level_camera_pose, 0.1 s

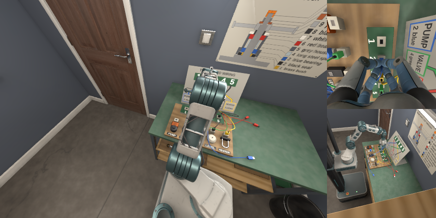R 236 620 503, 0 100 1, 90 0 44, 4, tips 0 -12 157, 12 0 157, 0 11 157, -14 0 158. Base. Head 20 52. Camera 707, 0 79 62, 100 0 0
R559655376500600501590500544004t500500500i500500500m500500500r500500500 B500500500 E500500

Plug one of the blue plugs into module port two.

R559658376500600500590500543005t500499501m500501501r503500499
